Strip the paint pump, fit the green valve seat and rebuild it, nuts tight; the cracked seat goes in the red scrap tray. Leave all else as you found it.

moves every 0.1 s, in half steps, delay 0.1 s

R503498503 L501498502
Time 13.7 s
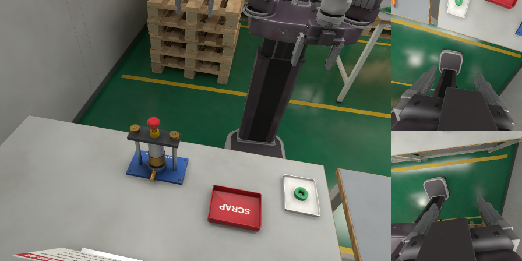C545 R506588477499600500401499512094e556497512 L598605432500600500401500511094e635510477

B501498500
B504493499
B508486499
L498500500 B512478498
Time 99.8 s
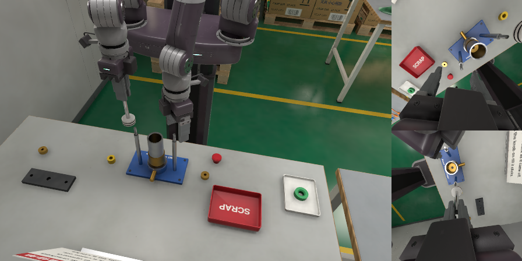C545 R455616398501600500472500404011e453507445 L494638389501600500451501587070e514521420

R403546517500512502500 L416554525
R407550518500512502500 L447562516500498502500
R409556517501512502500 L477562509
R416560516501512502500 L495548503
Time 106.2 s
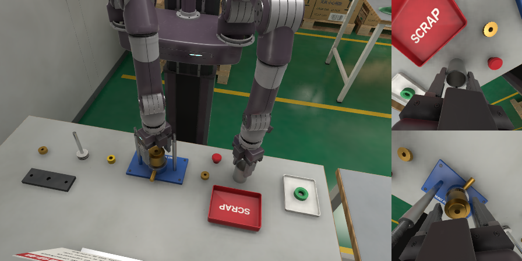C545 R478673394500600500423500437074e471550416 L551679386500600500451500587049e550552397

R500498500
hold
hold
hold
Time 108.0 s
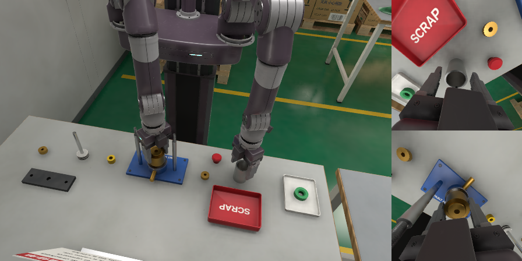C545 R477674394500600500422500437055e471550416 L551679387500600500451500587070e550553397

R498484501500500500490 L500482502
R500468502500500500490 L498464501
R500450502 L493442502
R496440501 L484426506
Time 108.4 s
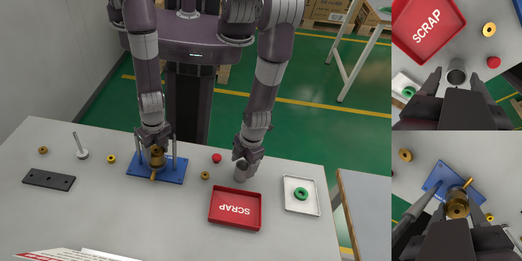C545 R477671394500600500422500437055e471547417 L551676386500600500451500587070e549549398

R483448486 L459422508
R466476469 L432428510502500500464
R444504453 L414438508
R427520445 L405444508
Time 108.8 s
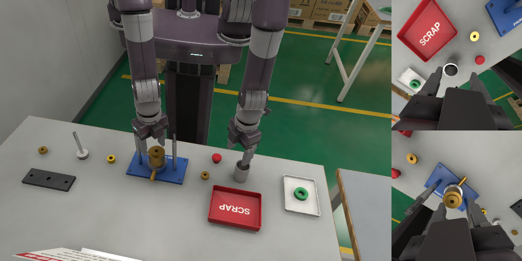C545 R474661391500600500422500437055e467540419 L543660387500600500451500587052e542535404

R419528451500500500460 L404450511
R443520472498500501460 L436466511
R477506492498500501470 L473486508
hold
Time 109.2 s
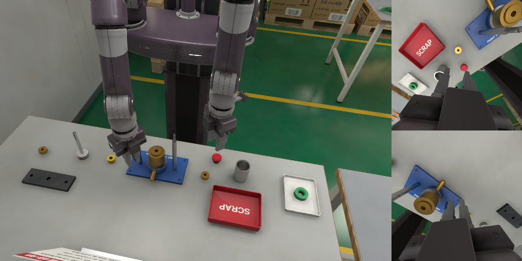C545 R459666381501600500422501437000e457547413 L525650389500600500451500587034e529526411

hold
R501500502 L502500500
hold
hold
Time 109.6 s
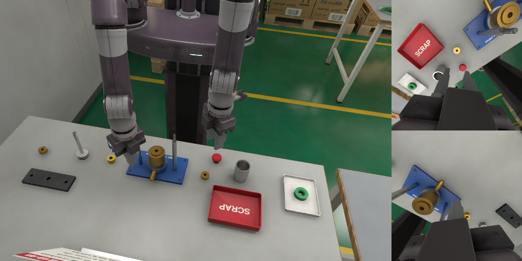C545 R460666381500600500422500437000e457547413 L525650389500600500451499587034e529526411

R500496502500500500540
R501484502500500500540
R505472505500500500540
R522462520500500500540
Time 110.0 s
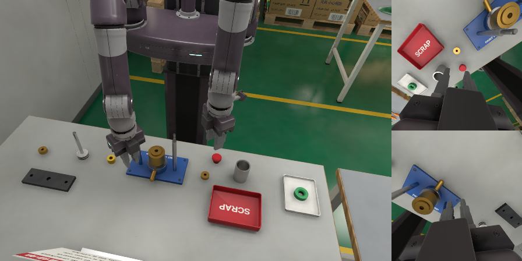C545 R459665381500600500422500437034e457546414 L525650389500600500451499587034e529526411

R541460535
R560476548
R569500554
R558530547
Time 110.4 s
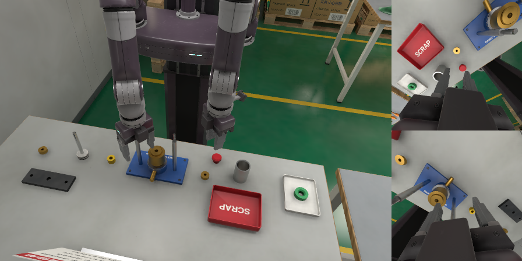C545 R470658388500600500422500437074e465538419 L525650389500600500451499587034e529526411

R541552533
R520558519
R504550507
R500534502
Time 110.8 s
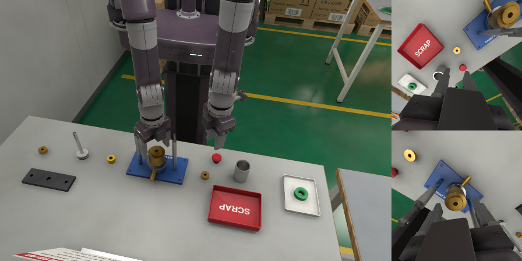C545 R477669394500600500422500437074e471547417 L525650389500600500451499587034e529526411

R499522504
R499512504
hold
R500498502
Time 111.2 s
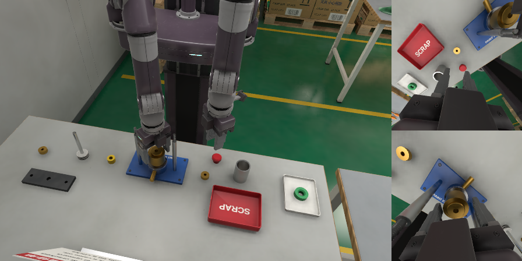C545 R477673394500600500422500437074e471550416 L525650389500600500451499587034e529526411

hold
hold
R501498502500502500460 L500496502
R503498505500502500460 L500494502
R501498504500500500460 L500488502
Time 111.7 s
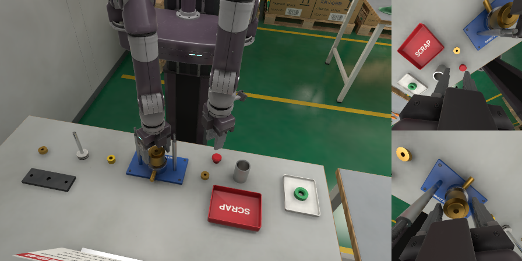C545 R477673394500600500422500438057e471550417 L525650389500600500451499587034e530526411

R500496502500500500490 L497482503
R500484502500500500490 L491472504
R500466502500500500490 L483466504
R500444502 L468464506
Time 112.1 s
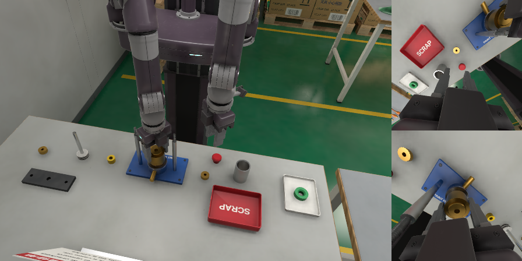C545 R478670394500600500422500438055e471547418 L524644389500600500451500587034e529522414

R496428501 L451466508
R485436486 L438468509
R468460470 L432472510
R446492454 L424478508500500500500
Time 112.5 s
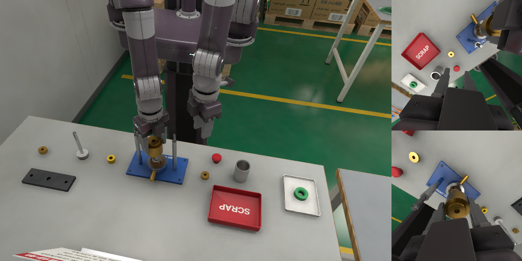C545 R474659391500600500422500438055e467538420 L511637391500600500451500587034e522518420

R429514445 L418482507
R418528447 L411490509
R414536456 L408500512
R411542468 L412522513
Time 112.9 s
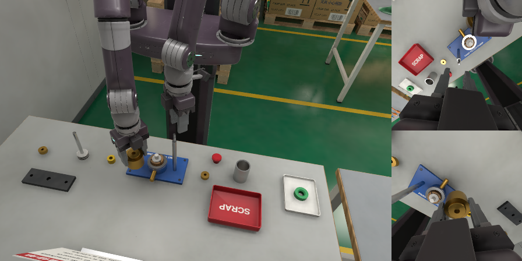C545 R460664381500600501422501438055e458544415 L495635392501600500451500587034e515518423

R411544478 L419546511
R411548486 L440576508
R413550493498500501500 L466598506
R428552501 L484610504
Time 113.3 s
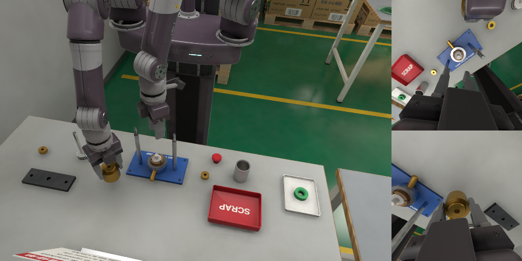C545 R440674377500600501422501438055e445554411 L480648393501600500451500587034e503527421

R449548506 L497608503
R474538506 L503592503
R493524502 L506572501
R502510500 L506550501
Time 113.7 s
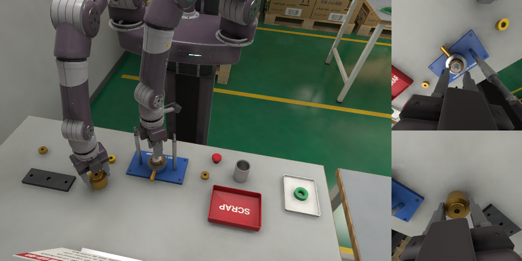C545 R431685377500600500422500438055e437565410 L478669393501600501451500587034e496545415

L503530503
L501514502
hold
hold
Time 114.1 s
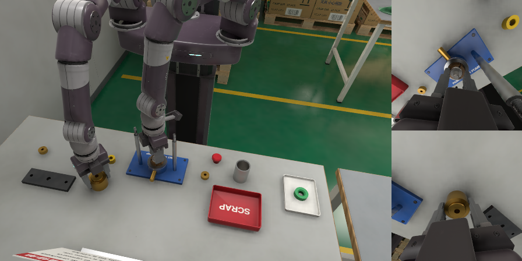C545 R431686377500600500422500438055e437567409 L479675393500600500451500587034e494552413

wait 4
R503494503
hold
hold
hold
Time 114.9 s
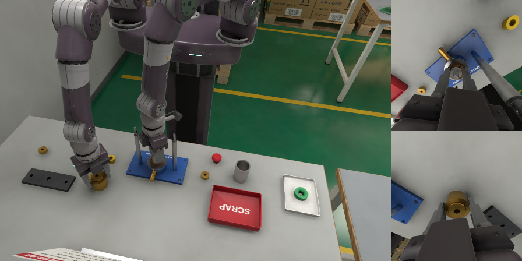C545 R431686377500600500422500438055e437566409 L479675393500600500451500587034e494552413

R502498500 L501498502500500500466
R502502500500500500519 L502498500
hold
hold
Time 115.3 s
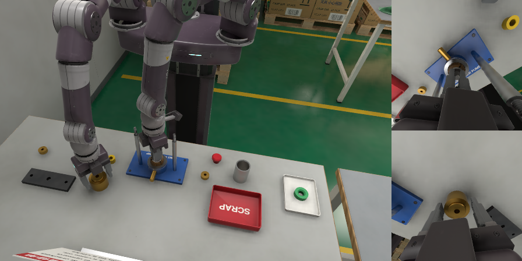C545 R431686377500600500422500438074e437567409 L479675393500600500451500587012e494552413

R501498502
L501496502
L501484502
R501496502 L501464502
R501484502 L501436502
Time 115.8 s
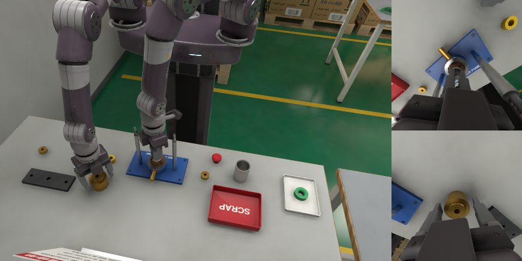C545 R431686377500600500422500438074e437567409 L479672393500600500451500587012e495549413

R501470502 L501412502
R501450502 L501398502
R501436502 L506392501
R503450503 L516394500
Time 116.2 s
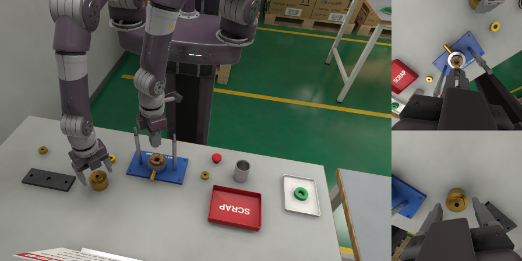C545 R431677377500600500422500438074e437558411 L479651393500600500451500587012e500532419

R503474503 L530400495
R501502502 L556422489
R500516500 L582446483
R502514500 L600470479
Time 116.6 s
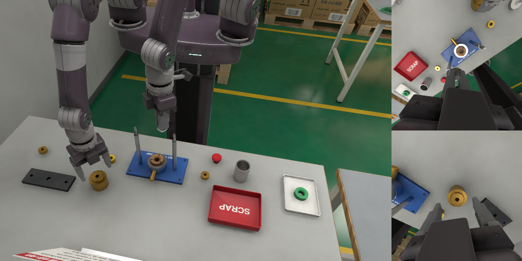C545 R431676377500600500422500438074e437557411 L490634391499600500451500587012e512519424

L606492481
L608506481
L608514481
L606522481
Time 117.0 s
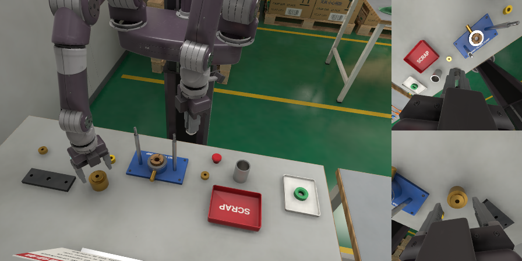C545 R431676377500600500422500438074e438558411 L510634387499600501451499587012e522517421

L606526481
L604530480
L602530480
L604532480
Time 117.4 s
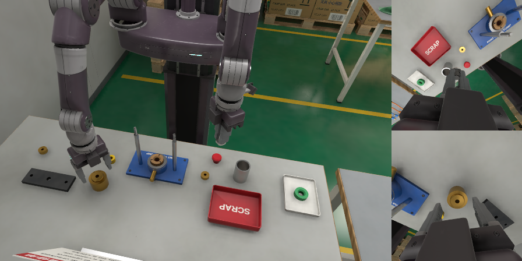C545 R431676377500600500422500438074e438558411 L532640382499600501451499587012e534520415

L603536482
L601538482
L601538482
L599538481
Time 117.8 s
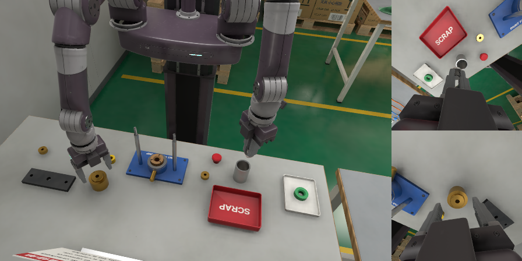C545 R432676377500600500422500438074e438558411 L556649377499600501451499587012e551529408

L599540481
L599540483
L599542483
L597544481
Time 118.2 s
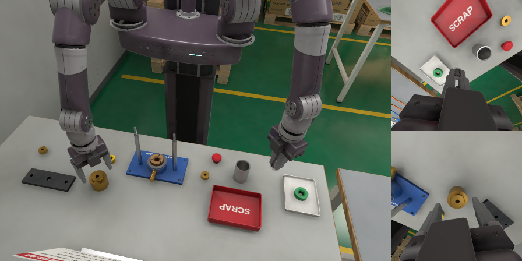C545 R432676377500600500422500438074e438558411 L575656374499600501451499587012e562536405

L595546482
L591548483
L584550486
L558548490
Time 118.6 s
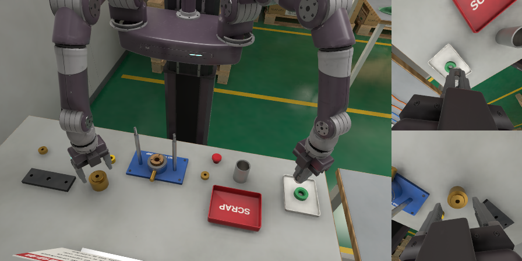C545 R432676377500600500422500438074e438558411 L595667369499600501451499587012e575549403

L530546497
L510536500
L501524502
L500512502498498500500
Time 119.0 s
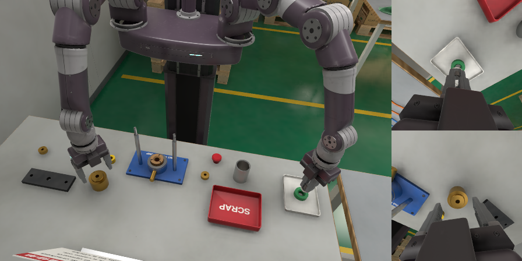C545 R432676377500600500422500438074e437558411 L601676368500600501451499587012e580560402

hold
hold
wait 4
R495500503 L495496503
hold
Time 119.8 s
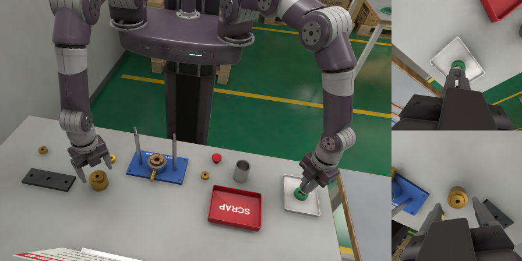C545 R432676377500600500422500438074e437558411 L601677368500600500450500587012e580562402

hold
hold
hold
L500506508
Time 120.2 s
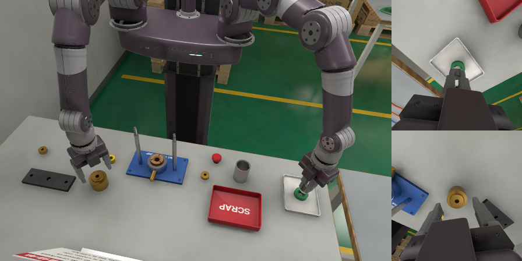C545 R431676377500600500422500438074e437558411 L601677368500600500450500587012e580562402

L501514515500502500500
L501524511
L501528504
L500524502
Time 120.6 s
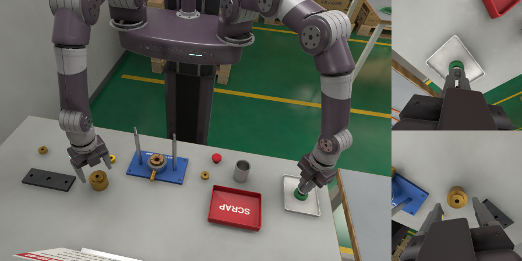C545 R431676377500600500422500438074e437558411 L601682370500600500451499587012e581566402

L498516501
hold
hold
hold
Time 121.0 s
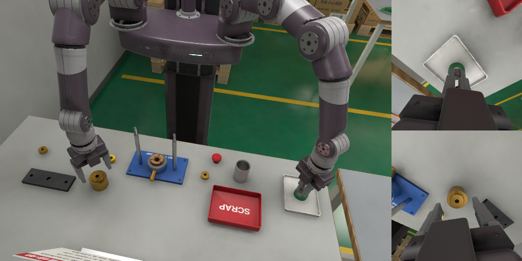C545 R431676377500600500422500438074e437558411 L601684370500600500451500587012e581568402

hold
hold
L500498502
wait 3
L498498501500500500522
L497500503
